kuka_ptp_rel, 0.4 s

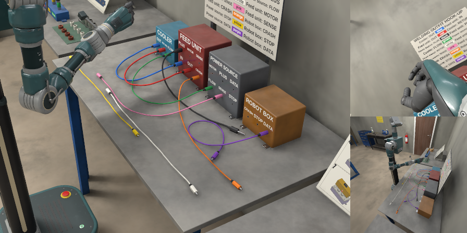R joints -7 5 -34 113 67 12 -8, 477 104 295, 58 82 -1, 69 -48 54, 10, tips 17 29 106, 18 65 108, 6 43 74, -10 40 66, -22 39 59. Torso joints 808. Base. Camera -196 -1547 989, 39 72 -57, 88 -48 0

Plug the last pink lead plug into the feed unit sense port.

PTP_REL {A1 8.47, A2 3.83, A3 -4.85, A4 3.89, A5 -5.62, A6 -27.20, A7 22.26}
GRIP(10.4)
